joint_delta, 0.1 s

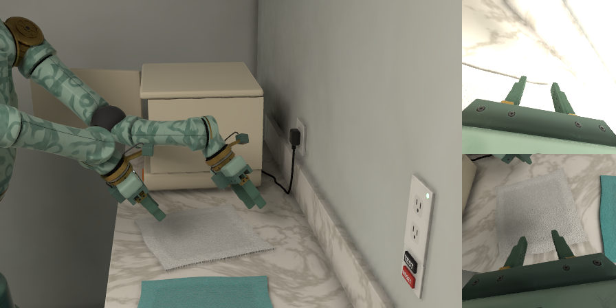R joints 90 -6 -116 69 -122 38 -148, 544 164 953, 38 48 -79, 79 -61 1, 50. L joints 51 11 -12 56 23 -78 -90, 714 325 946, 57 21 -79, 75 -52 41, 50. Torso joints 399. Camera 1313 -840 1549, -47 82 -34, 87 50 1

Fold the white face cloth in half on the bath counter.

R500500500500499500500500 L506508465506472402445500
